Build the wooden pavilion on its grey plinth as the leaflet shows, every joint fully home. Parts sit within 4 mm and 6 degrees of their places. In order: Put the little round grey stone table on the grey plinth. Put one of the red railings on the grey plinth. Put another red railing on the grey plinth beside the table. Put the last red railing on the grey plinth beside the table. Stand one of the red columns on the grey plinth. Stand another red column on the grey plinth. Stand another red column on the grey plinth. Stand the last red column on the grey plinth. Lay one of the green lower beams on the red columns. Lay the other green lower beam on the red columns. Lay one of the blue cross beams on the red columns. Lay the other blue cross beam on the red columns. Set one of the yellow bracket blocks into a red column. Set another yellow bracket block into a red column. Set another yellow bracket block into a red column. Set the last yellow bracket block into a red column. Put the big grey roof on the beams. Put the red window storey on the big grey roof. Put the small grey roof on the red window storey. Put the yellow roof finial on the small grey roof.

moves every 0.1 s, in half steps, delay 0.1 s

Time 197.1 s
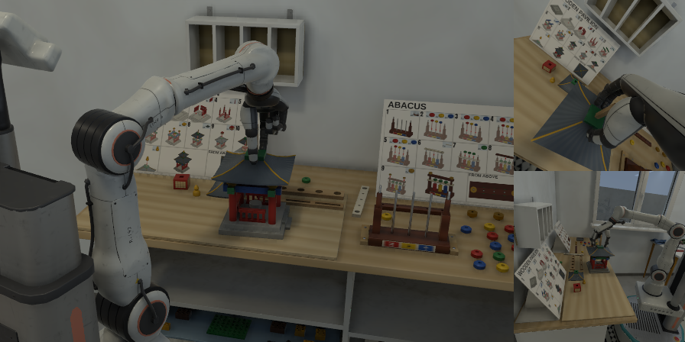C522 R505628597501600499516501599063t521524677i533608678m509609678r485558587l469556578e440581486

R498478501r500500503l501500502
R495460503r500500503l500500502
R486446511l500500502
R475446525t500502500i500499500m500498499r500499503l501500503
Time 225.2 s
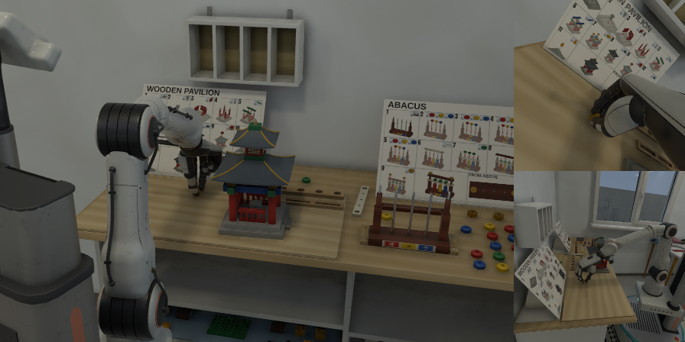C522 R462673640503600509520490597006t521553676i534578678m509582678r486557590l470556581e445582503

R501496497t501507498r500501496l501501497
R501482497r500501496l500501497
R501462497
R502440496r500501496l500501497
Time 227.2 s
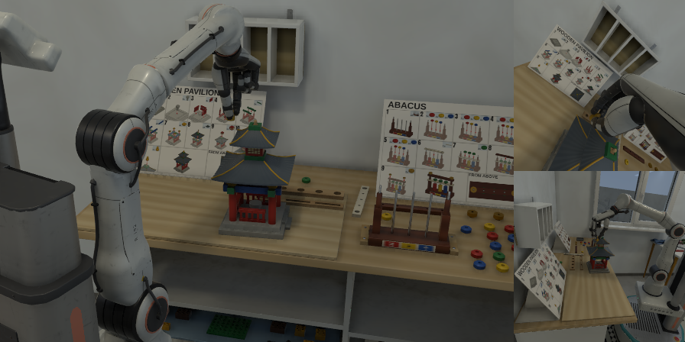C522 R490604611505599509517490598005t521553676i534578678m509581679r486561579l469560572e441581487

R561458440498500497500
R551472449
R541486460
R526504474497500499500
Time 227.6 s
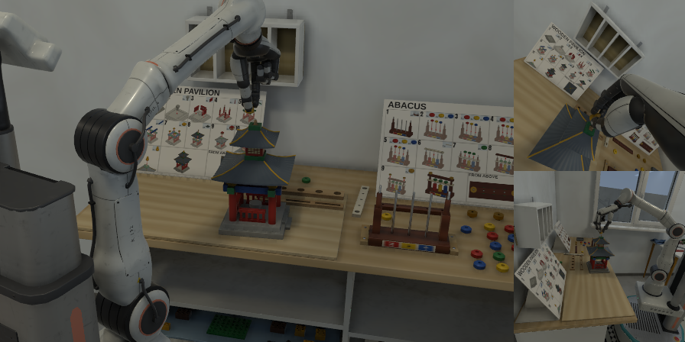C522 R502596599506599509516490598005t521553676i534578678m509581679r486561579l469560572e441581487

R515512486
R506510494
hold
hold
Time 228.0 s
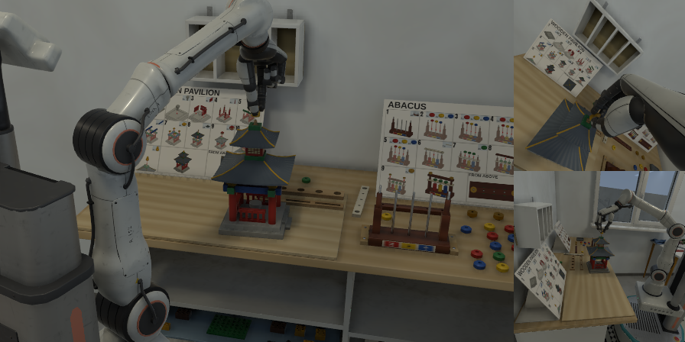C522 R505598596506599508516491598005t521553676i534578678m509581679r486561579l469560572e441581487

R502500499
hold
R499504498500500496500m500494497
R494508499500500493500
R494508499
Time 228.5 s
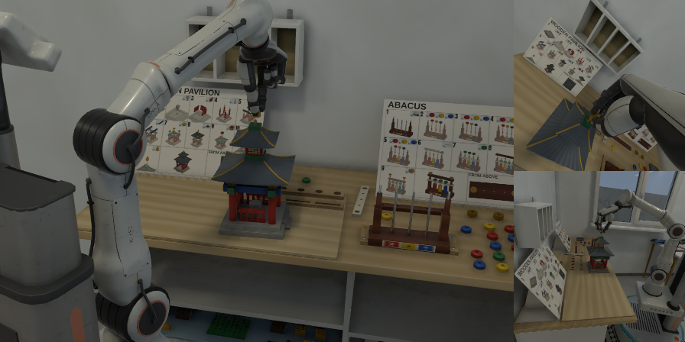C522 R505598596507599508516491598005t521553676i534578678m509581679r486561579l469560572e440581487

R499506498
R502506499
R502508499
R501508497
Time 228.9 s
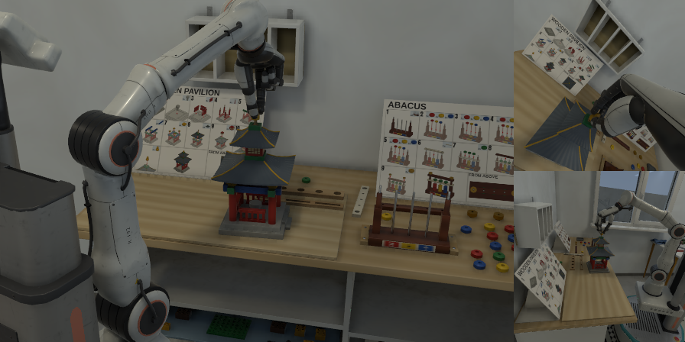C522 R504600597510599508516490598005t521553676i534578678m509581679r486561579l469560572e439581485

R499506498
hold
hold
hold
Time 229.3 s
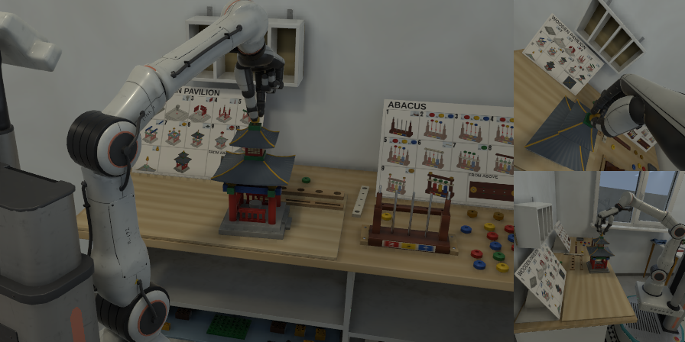C522 R504602597510599508516490598005t521553676i534578678m509581679r486561579l469560572e439581485

R501506497
R501512497t500505499i499498499m500495498
R500510500t500502499i500499499m500498499
R499504498t500499500i500501500m500501500
Rt500499500i500502500m500502500
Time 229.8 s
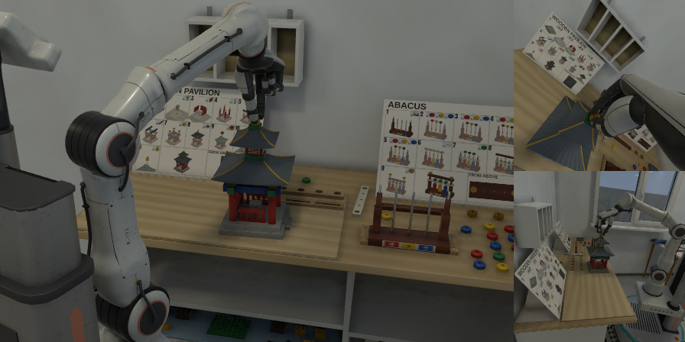C522 R505603596510599508516490598006t521552677i534578678m509581679r486561579l469560572e438581484

Rt500498500i500502500m500502500
Rt500497500i500503500m500503500
Rt500494500i500508500m500505500r500499502l500499502
Rt500492500i500511500m500506499
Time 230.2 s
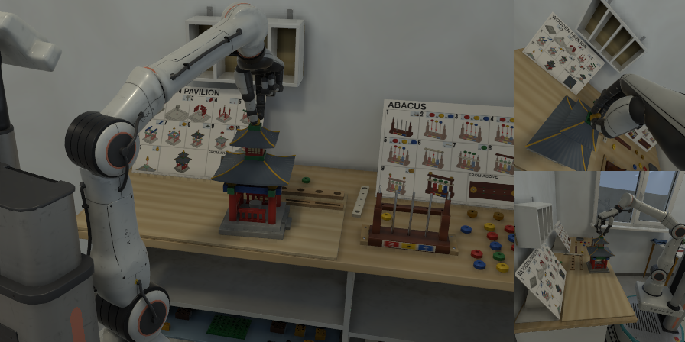C522 R504603596509599508516490598009t521551677i534580678m509583679r486561579l469560572e438581484

Rt500496500i500507500m500504499r500497508l501497507
Ri500502500r500498505l502496506
R500492500t500497500i500502500m500503500r500498509l501498508
R500480500t500491500i500508500m500509500r500499507l501499505
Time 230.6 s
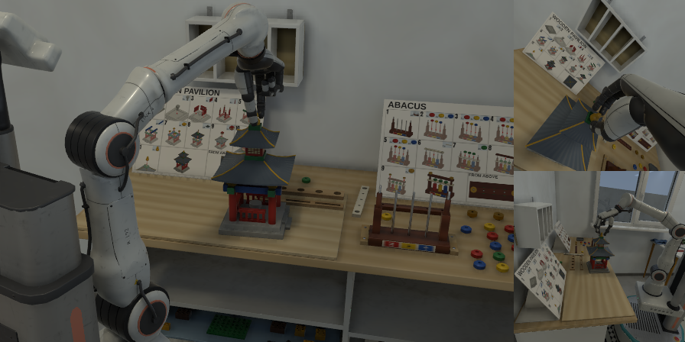C522 R504604596509599508516490598024t521544676i534590678m509589678r486559584l469557577e438581484

R499462498t500486500i500514500m500514500r500499506l500501504
R500442496t500483500i500517500m500517500l501500503
R497430492t500482500i500518500m500517500
R493424485t500482500i500517500m500517500r500500501
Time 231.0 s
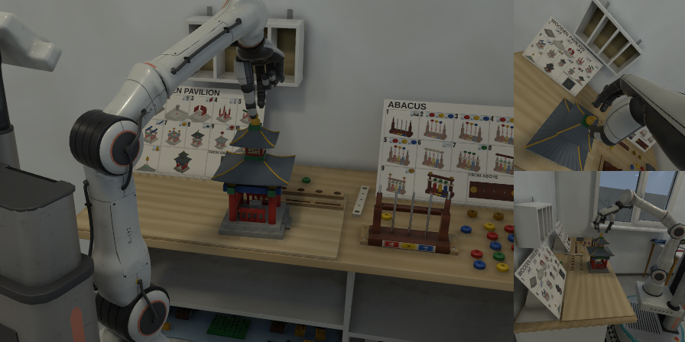C522 R504596596510599508516490598050t521531677i534602678m509603678r486557593l469556584e440581486

R487432475t500482500i500517500m500517500
R478446462t501482500i500517500m500518500
R472462452t501482500i500518500m500518500
R471478450t500482500i500514500m500518500
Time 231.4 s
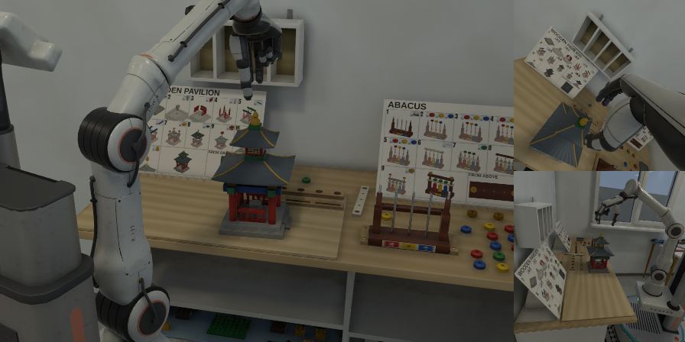C522 R501582591510599509516490598095t521509677i534625678m509625678r486557594l470555585e442581488

R476490458t500483499i500516500m500517500
R483496468t500488498i500512499m500513500
R490498480
R497500492t500497499i500503499
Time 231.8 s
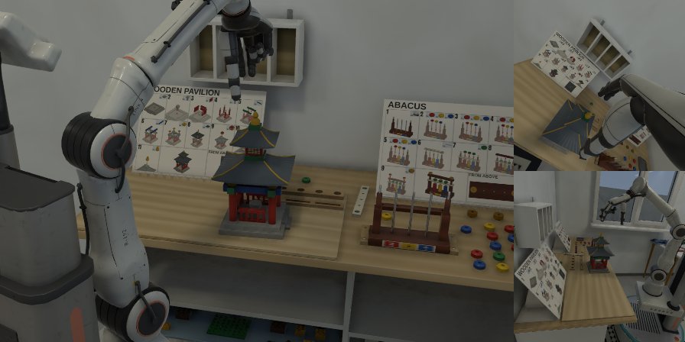C522 R496579582510599509516490598136t521487676i534646678m509647678r486557594l470555585e437582483

hold
hold
hold
hold
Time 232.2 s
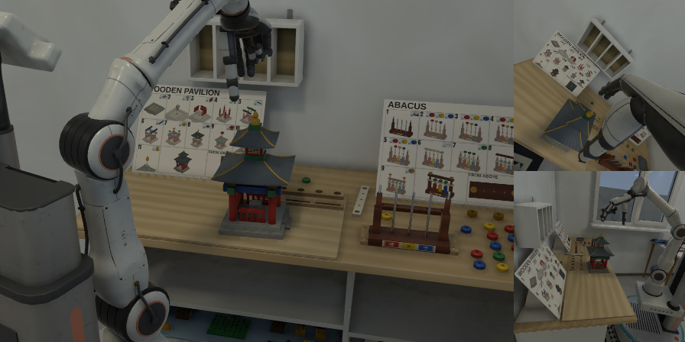C522 R496579581509599508516490598136t521484675i534649677m509649678r486557594l470555585e436582482

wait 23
R499500498
hold
hold
hold
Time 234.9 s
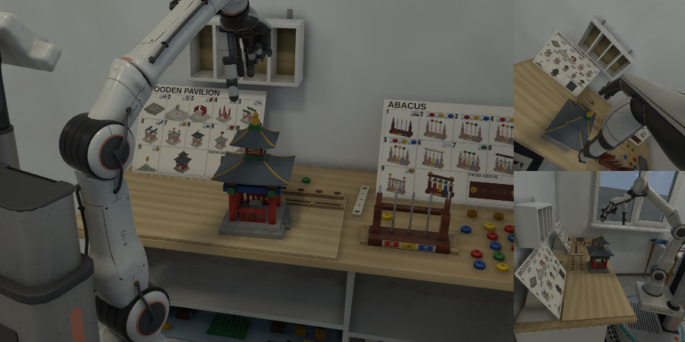C522 R496579581510599508516490598136t521484675i534649677m509649678r486557594l470555585e436582482

hold
hold
hold
hold
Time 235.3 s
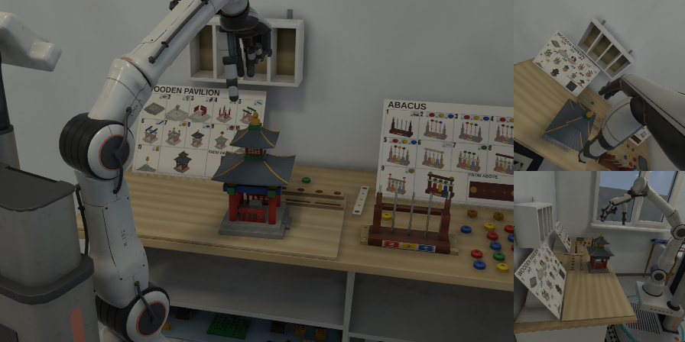C522 R496579581510599508516490598136t521484675i534649677m509649678r486557594l470555585e436582482

hold
hold
hold
hold
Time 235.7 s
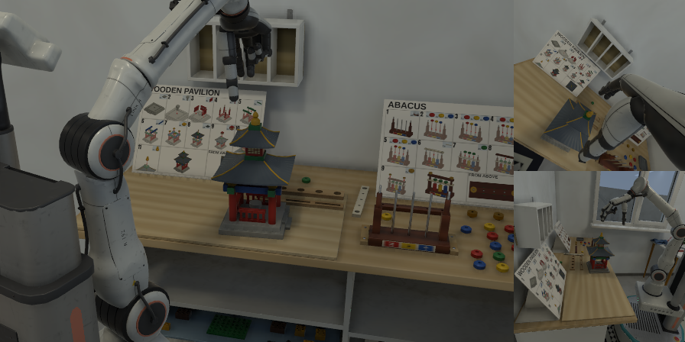C522 R496579581509599508516490598136t521484675i534649677m509649678r486557594l470555585e436582482

done
